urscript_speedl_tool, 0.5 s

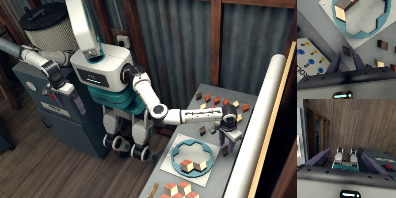R -534 898 864, 0 100 0, -88 0 47, 128. L 201 1141 713, 0 100 0, -55 0 84, 46. Base. Camera 2073, -12 71 69, 99 16 0

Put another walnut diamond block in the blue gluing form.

speedl(in_tool([0.000, 0.000, 0.000, 0.00, 0.00, 0.00]), a=5) # right
rq_move(0) # right
speedl(in_tool([0.001, 0.001, 0.024, 0.00, 0.00, 0.01]), a=5) # left
rq_move(164) # left
set_base([0.000, 0.000, 0.000])
